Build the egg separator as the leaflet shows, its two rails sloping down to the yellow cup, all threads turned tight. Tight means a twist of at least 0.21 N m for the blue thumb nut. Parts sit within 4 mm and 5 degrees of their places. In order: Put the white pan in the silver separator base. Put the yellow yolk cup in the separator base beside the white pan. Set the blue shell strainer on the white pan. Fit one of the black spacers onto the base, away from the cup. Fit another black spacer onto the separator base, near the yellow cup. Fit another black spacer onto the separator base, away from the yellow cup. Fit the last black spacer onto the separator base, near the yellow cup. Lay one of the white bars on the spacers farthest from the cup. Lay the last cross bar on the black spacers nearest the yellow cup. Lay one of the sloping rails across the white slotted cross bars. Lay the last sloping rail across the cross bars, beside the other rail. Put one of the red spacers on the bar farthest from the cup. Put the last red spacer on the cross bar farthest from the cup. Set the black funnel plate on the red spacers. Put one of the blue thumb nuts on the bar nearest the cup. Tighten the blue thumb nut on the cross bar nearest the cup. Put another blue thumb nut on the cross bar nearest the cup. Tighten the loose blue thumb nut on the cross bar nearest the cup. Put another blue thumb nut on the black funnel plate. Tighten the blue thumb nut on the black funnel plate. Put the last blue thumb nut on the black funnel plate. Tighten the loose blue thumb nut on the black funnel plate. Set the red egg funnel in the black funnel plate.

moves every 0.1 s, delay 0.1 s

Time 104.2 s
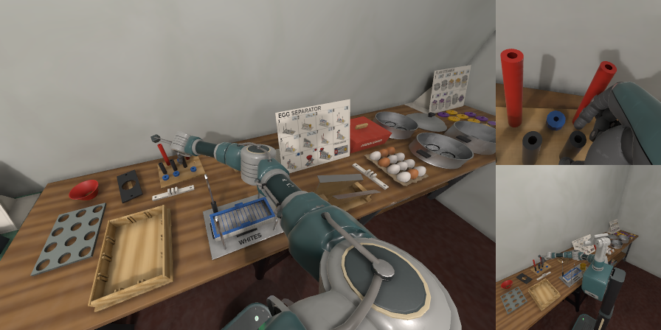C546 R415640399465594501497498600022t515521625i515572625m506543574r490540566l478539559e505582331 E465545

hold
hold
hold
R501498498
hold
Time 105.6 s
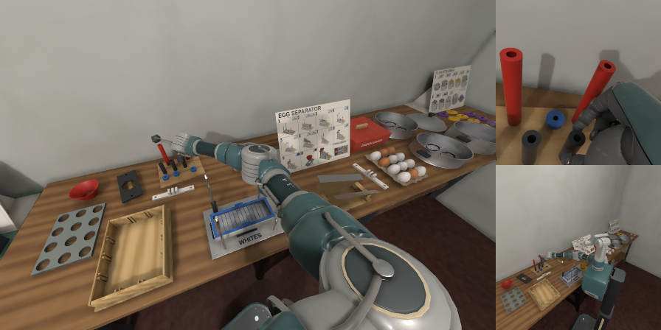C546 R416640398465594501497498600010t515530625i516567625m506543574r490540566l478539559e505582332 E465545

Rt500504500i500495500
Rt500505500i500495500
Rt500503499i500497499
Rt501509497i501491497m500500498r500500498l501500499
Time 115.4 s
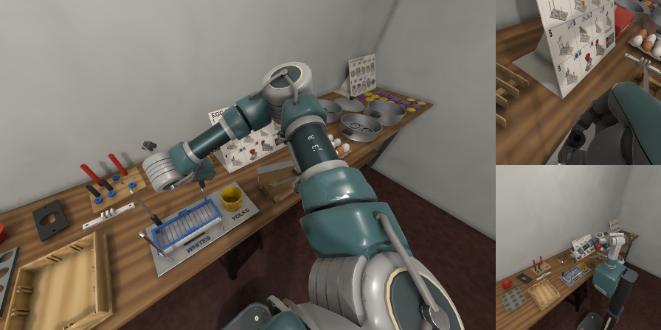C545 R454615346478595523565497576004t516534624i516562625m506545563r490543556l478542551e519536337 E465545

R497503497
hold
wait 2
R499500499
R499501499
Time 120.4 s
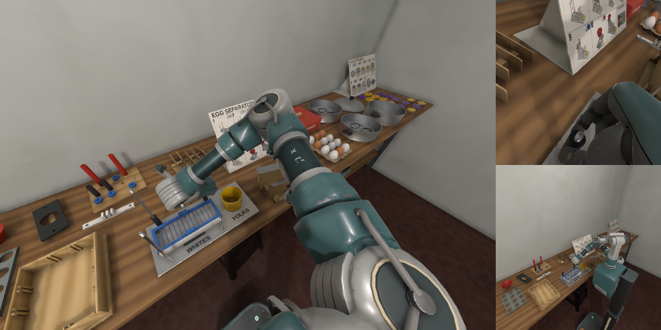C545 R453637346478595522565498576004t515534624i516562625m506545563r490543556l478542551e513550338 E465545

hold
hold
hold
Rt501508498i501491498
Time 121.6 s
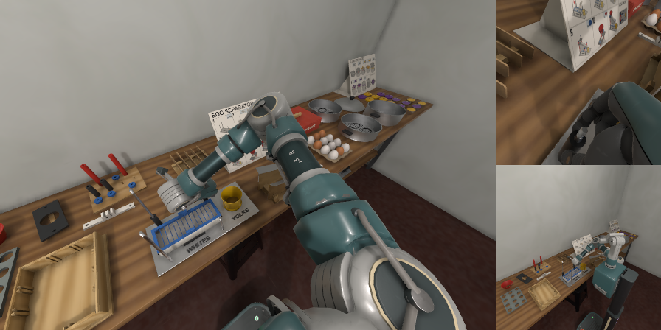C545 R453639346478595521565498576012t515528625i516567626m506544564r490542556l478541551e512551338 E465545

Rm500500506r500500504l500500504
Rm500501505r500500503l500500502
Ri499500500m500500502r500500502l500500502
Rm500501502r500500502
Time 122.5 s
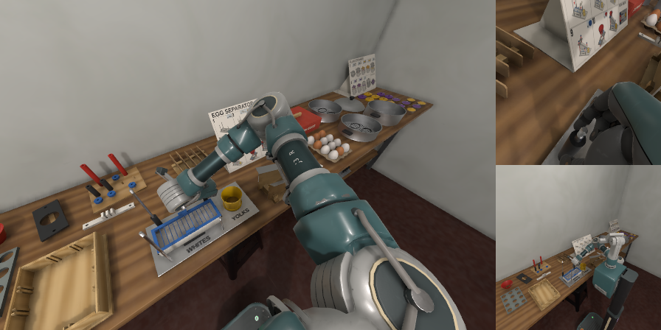C545 R453639346478595522565498576018t515524625i515570626m506543574r490541565l479540559e512551338 E465545

R506462492
R506458493
R504466495
R501482497
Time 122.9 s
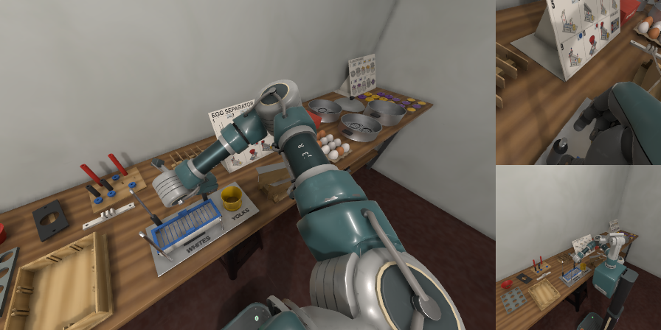C545 R455626344478595522565498576018t515524625i515570626m506544574r490540566l478539560e517543338 E465545

hold
hold
hold
R508489517500497500500t500498500i500501500
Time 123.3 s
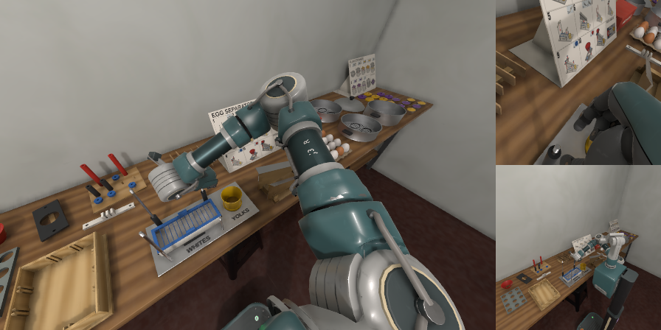C545 R455622344478595522565498576018t515524625i515570626m506544574r490540566l478539560e518541337 E465545

R516478536500493501500t500497500i500502500e539484500
R522472548500492501500
R522472547500492501500
R521473547501492500500
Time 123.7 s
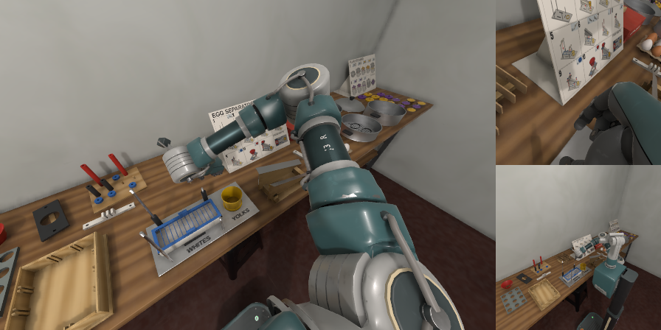C545 R460615356475595520559498581021t515522625i515572626m506544574r490540566l478539560e530536337 E465545

R520472546501491500500
R520472546501491501500
R520472546501492501500
R521473546501492501500
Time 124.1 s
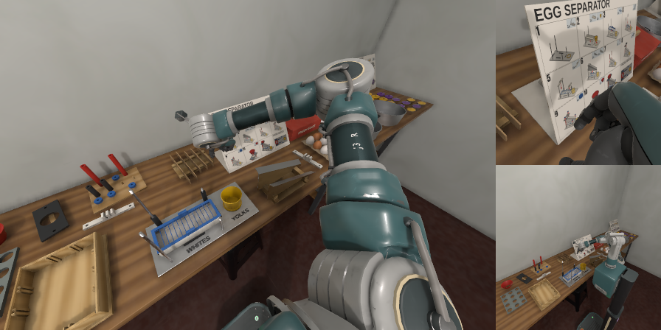C545 R468605375473595517549498587022t515521625i515572626m506544574r490540566l478539560e547534335 E465545

R520472546500492501500
R520472546500492501500e517499494
R520472546501492500500e512498495
R521473545501491500500e508500497
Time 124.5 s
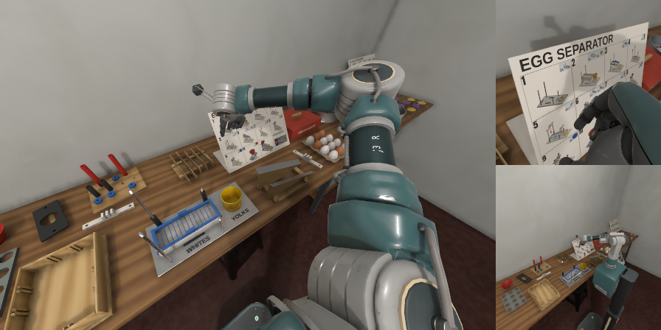C546 R476594394470594513539499592022t515521625i515572626m506544574r490540566l478539560e556534332 E465545

R520472545501491501500e503500499
R521473546501492501500
R518474542502492501500
R512483526
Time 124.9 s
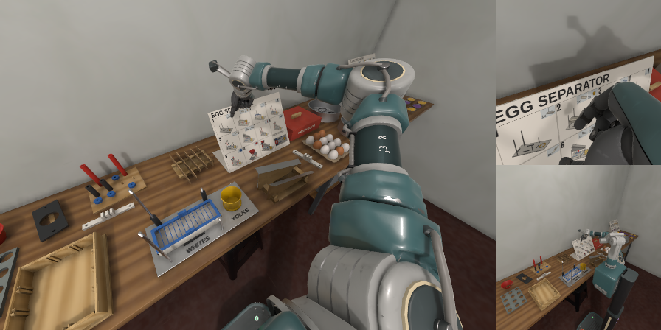C546 R484583414468594510527499596022t515521625i515572626m506544574r490540566l478539560e558533331 E465545

R504492509501498500500
hold
hold
hold
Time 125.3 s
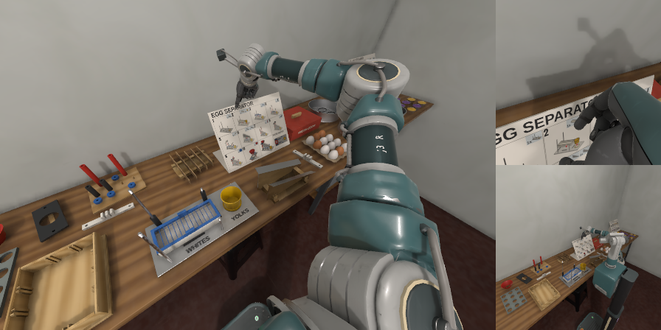C546 R487579421467594510523498597022t515521625i515572626m506544574r490540566l478539560e556533332 E465545

B500500503
B500500510
B501499522
B502499536
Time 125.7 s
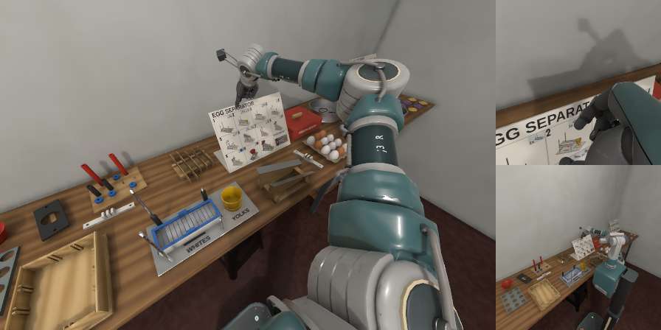C546 R487579421467594510523498597022t515521625i515572626m506544574r490540566l478539560e556533332 E465545

B503499548
R499500499 B503499558
B503499566
B503499573
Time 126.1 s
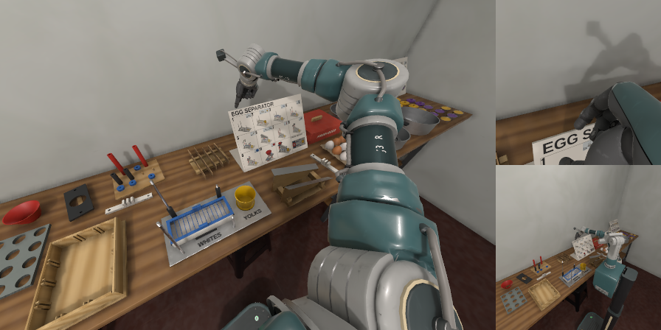C546 R486579421467594510523498597022t515521625i515572626m506544574r490540566l478539560e556533332 E465545

B503499578
B504498582
B504498584
B504498584
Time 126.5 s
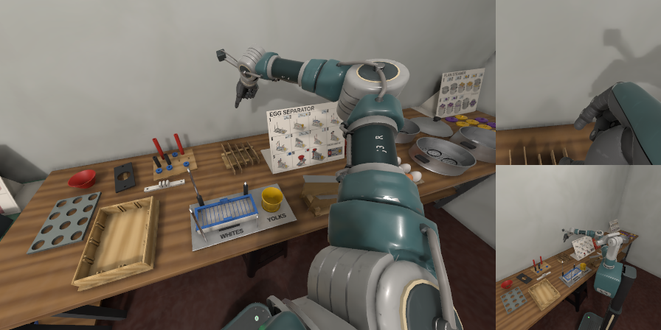C546 R487579421467594510523498597022t515521625i515572626m506544574r490540566l478539560e556533332 E465545

B504499582
B504499578
B503499572
B503499565
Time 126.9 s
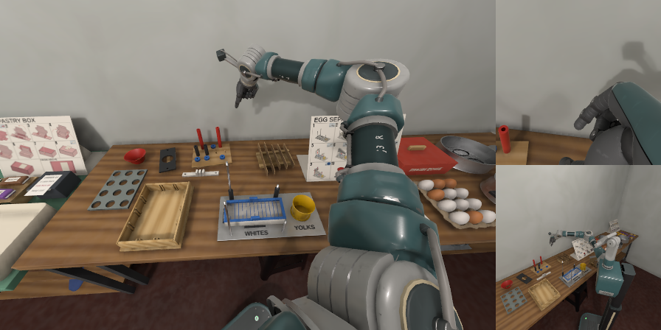C546 R487579421467594510523498597022t515521625i515572626m506544574r490540566l478539560e557533332 E465545

B503499556
B502499545
B501499533
B501500521
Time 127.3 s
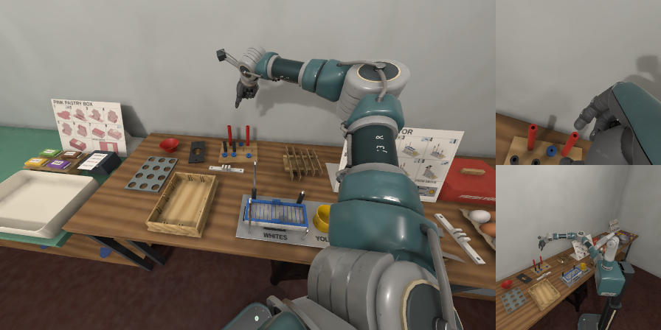C546 R487579421467594510523498597022t515521625i515572626m506544574r490540566l478539560e557533332 E465545

B501500509
hold
hold
hold
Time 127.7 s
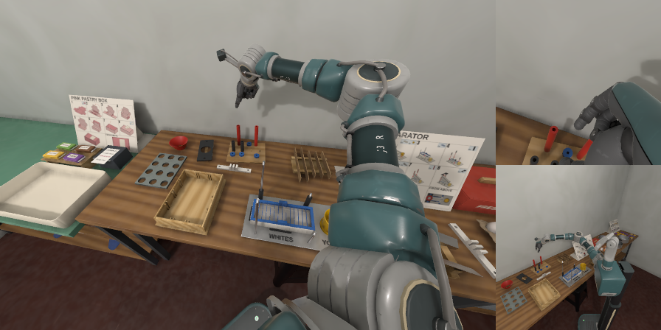C546 R487579421467594510523498597022t515521625i515572626m506544574r490540566l478539560e557533332 E465545

hold
hold
R500518502
R501537505
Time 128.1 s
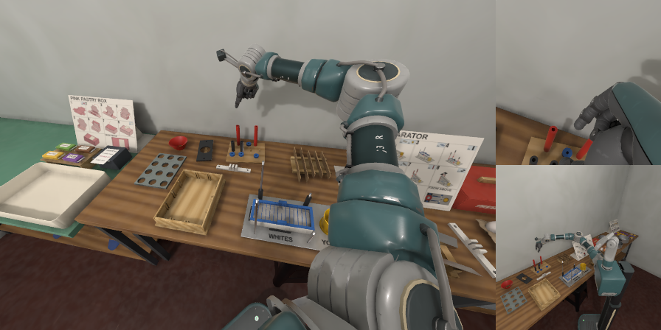C546 R487579421467594510523498597022t515521625i515572626m506544574r490540566l478539560e557533332 E465545

R502550508
R502549508
R501548507
R501547506
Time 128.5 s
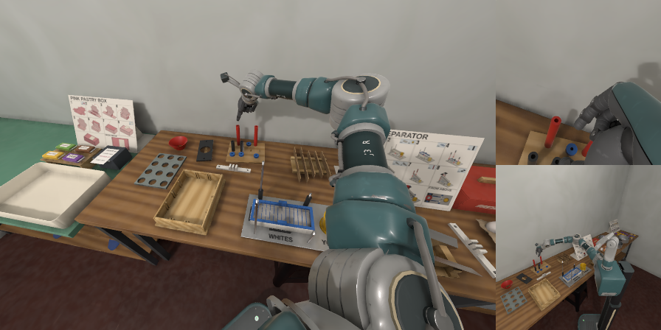C546 R487599425467594509523498597022t515521625i515572626m506544574r490540566l478539560e555540334 E465545

R501546506
R502544506501500499500e485517506
R501537505
R500529504
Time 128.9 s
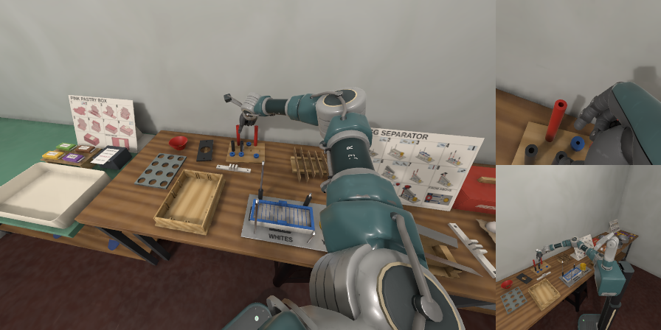C546 R488617428467594509523498597022t515521625i515572626m506544574r490540566l478539560e550547336 E465545

R500524503
R500519502
R500511500
hold
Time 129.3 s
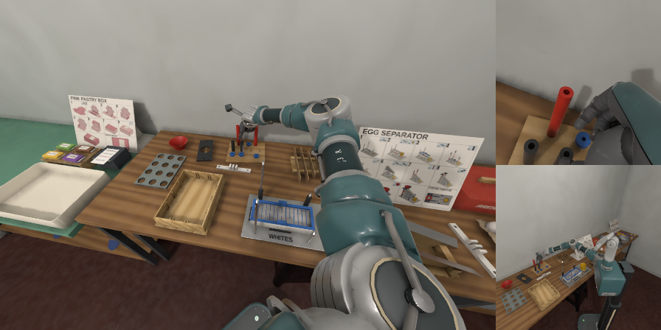C546 R488627429467594510523498597022t515521625i515572626m506544574r490540566l478539560e546552338 E465545

hold
hold
R500499498
R500501498
R500510497
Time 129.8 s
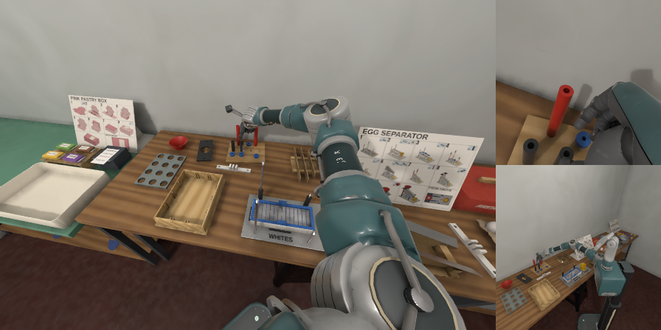C546 R488627430467594510523498597022t515521625i515572626m506544574r490540566l478539560e546553338 E465545

R500518496
R500521497
R499517498
R499513498
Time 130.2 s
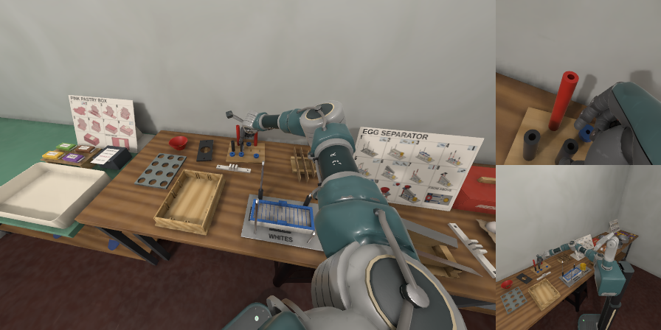C546 R488635429467594510523498597022t515521625i515572626m506544574r490540566l478539560e545556338 E465545

R500511497
R500510498
R500509498
R500506498
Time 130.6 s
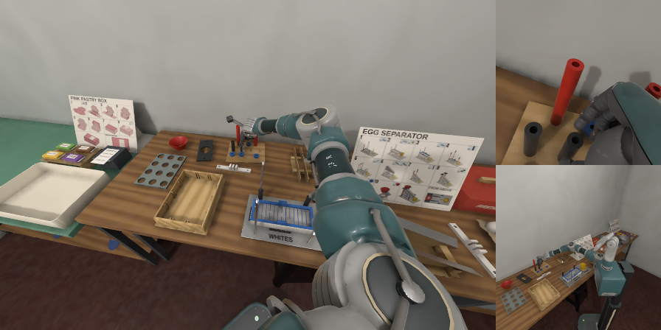C546 R488640429467594510523498597022t515521625i515572626m506544574r490540566l478539560e543559338 E465545

hold
hold
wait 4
R500498497
hold
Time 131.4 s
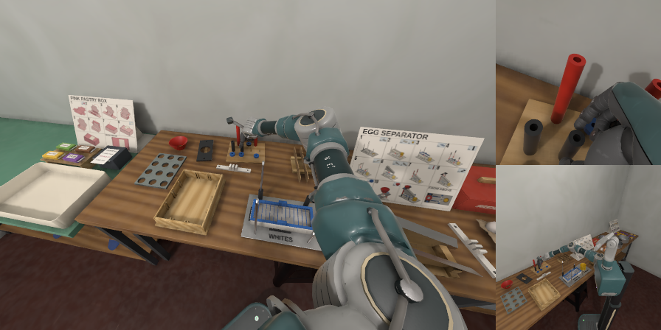C546 R488641429467594510523498597022t515521625i515572626m506544574r490540566l478539560e542560338 E465545

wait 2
Rt500505500i500496500
Rt500507500i500493500
Rt500507500
Rt500506500i500493500
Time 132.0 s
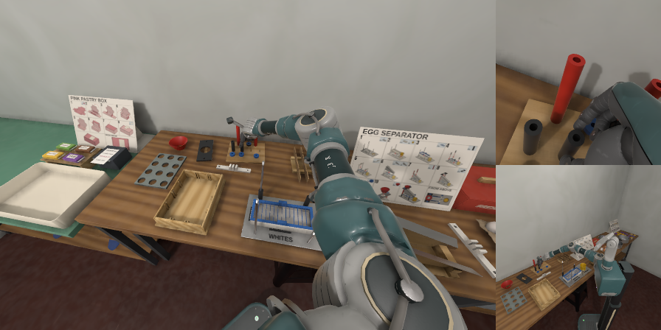C546 R488641429467594510523498597016t515525625i515569626m506544574r490540566l478539560e543560338 E465545

Rt500505500i500493500
Rt500505500i501493500
Rt500501499i500497499
Rt501508497i501492497m500500499r500500499l501500499
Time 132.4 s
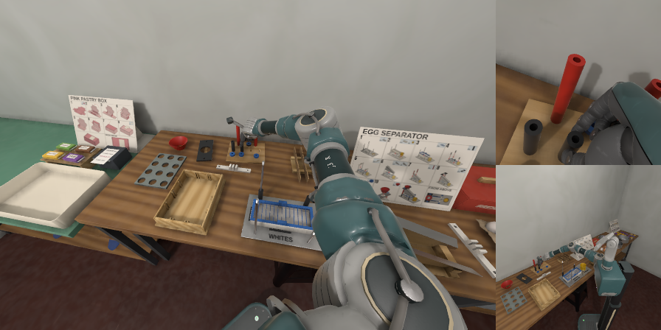C546 R488640429467594510523498597007t515531625i515562626m506544574r490540566l478539560e543560338 E465545

Rt501514495i502486495m500500497r500500497l501500497
Rt502519494i503483494
Ri503483494m500500497r500500497l501500497
Rm500500497r500500497l501501497
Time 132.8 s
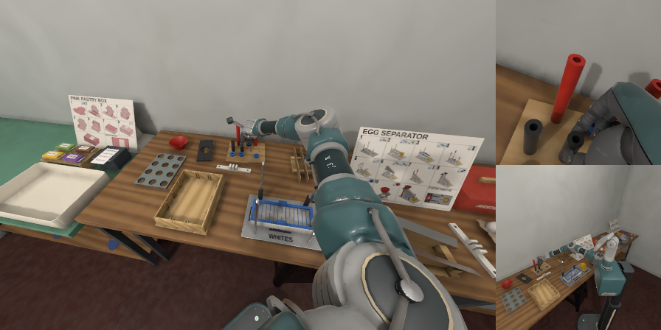C546 R488641429467594510523498597005t514532624i516560625m507544572r490540564l479539557e542560338 E465545

Rm500500497r500500497
Rm500500497r500500497l500500498
Rt503517495m500500497r500501497l500500498
hold
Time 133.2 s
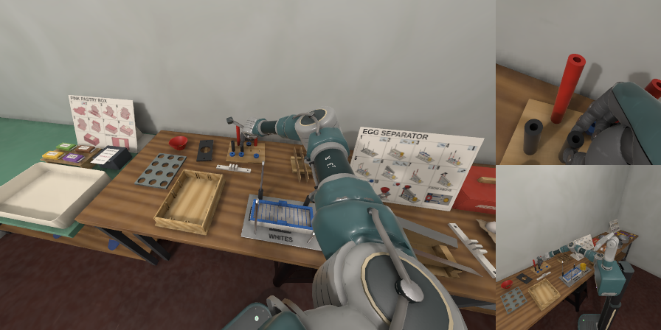C546 R488641429467594510523498597005t514532624i516560625m507544568r490540560l479540554e542560338 E465545

R500493498m500500497r500501498l500501498
R500483497
R498471493501501500500m500500497r500501498l500501499
R495461485500502500500
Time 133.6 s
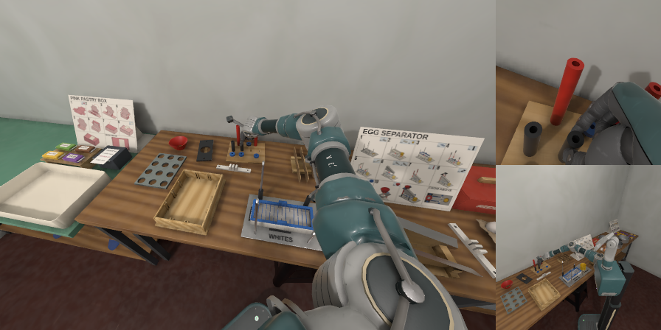C546 R488638429467594510523498597005t514532624i516560625m507544565r490541558l479540552e544558338 E465545

R490460474500503500500
R483465463500504500500m500501499r499502499l500501499e520485494
R479472455500505500500e516489495
R477474453499506500500
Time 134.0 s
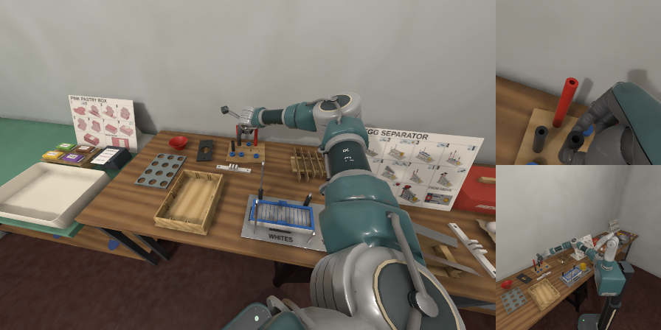C546 R485623420468594512526497596005t515532624i516560625m507545563r490542556l478541551e551550336 E465545

R477474453499506500500
R476474452499506500500
R477474452499506500500
R477474452500506500500
